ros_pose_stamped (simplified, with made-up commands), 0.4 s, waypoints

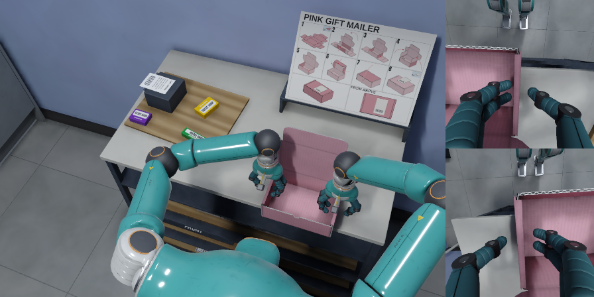R 448 -145 910, 0 0 -100, 1 100 0, 42, tips 0 -30 146, 12 30 147, -12 30 147. L 445 72 921, 0 0 -100, 1 100 0, 25, tips 0 22 146, 12 -21 147, -12 -21 147. Base. Camera -259 -159 2129, 53 28 -80, 37 -93 -8
right_pose: {position: {x: 0.4483, y: -0.1447, z: 0.9105}, orientation: {x: 0.004, y: 1.000, z: -0.002, w: 0.001}}
right_gripper: {position: 0.0424}
right_thumb: {thumb_x: 0.0000, thumb_y: -0.0299, thumb_z: 0.1456}
right_index: {index_x: 0.0115, index_y: 0.0296, index_z: 0.1467}
right_middle: {middle_x: -0.0115, middle_y: 0.0296, middle_z: 0.1468}
left_pose: {position: {x: 0.4453, y: 0.0723, z: 0.9206}, orientation: {x: -0.006, y: -1.000, z: 0.002, w: 0.000}}
left_gripper: {position: 0.0255}
left_thumb: {thumb_x: 0.0000, thumb_y: 0.0217, thumb_z: 0.1457}
left_index: {index_x: 0.0115, index_y: -0.0210, index_z: 0.1466}
left_middle: {middle_x: -0.0115, middle_y: -0.0208, middle_z: 0.1467}
base: {forward: 0.0000, left: 0.0000, turn_left: 0.000}

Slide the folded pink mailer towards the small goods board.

right_pose: {position: {x: 0.4481, y: -0.1446, z: 0.9095}, orientation: {x: 0.005, y: 1.000, z: -0.002, w: 0.001}}
right_gripper: {position: 0.0282}
right_thumb: {thumb_x: 0.0000, thumb_y: -0.0222, thumb_z: 0.1456}
right_index: {index_x: 0.0115, index_y: 0.0220, index_z: 0.1467}
right_middle: {middle_x: -0.0115, middle_y: 0.0220, middle_z: 0.1468}
left_pose: {position: {x: 0.4445, y: 0.0873, z: 0.9401}, orientation: {x: -0.005, y: -1.000, z: 0.000, w: 0.002}}
left_gripper: {position: 0.0260}
left_thumb: {thumb_x: 0.0000, thumb_y: 0.0215, thumb_z: 0.1456}
left_index: {index_x: 0.0115, index_y: -0.0214, index_z: 0.1466}
left_middle: {middle_x: -0.0115, middle_y: -0.0205, middle_z: 0.1467}
base: {forward: 0.0000, left: -0.0001, turn_left: 0.000}
